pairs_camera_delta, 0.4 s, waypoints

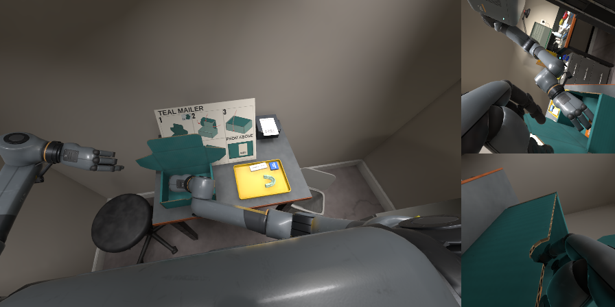R -217 131 786, -10 -1 99, -99 0 -10, 29, tips 14 15 123, 26 78 125, 6 44 71, -13 41 63. L -391 35 596, 45 11 89, -88 -12 46, 17, tips 17 -23 123, 26 -69 125, 6 -44 75, -13 -40 67. Base. Head -9 57. Camera 1616, 0 -54 -84

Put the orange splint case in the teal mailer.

R: position x=+3 y=+4 z=+9 rotation rx=-0.5 ry=+1.0 rz=-0.4 grip=+20 thumb thumb_x=+4 thumb_y=-15 thumb_z=+1 index index_x=+1 index_y=+9 index_z=+0 middle middle_x=+0 middle_y=-1 middle_z=+4 ring ring_x=+0 ring_y=-1 ring_z=+3 | L: position x=-1 y=-1 z=+1 rotation rx=-0.1 ry=+0.0 rz=+0.0 thumb thumb_x=+0 thumb_y=+0 thumb_z=+0 index index_x=+0 index_y=+0 index_z=+0 middle middle_x=+0 middle_y=+0 middle_z=+0 ring ring_x=+0 ring_y=+0 ring_z=-1 | base forward=+0 left=+0 turn_left=+0.0 | head pan=+0.1 tilt=-0.1
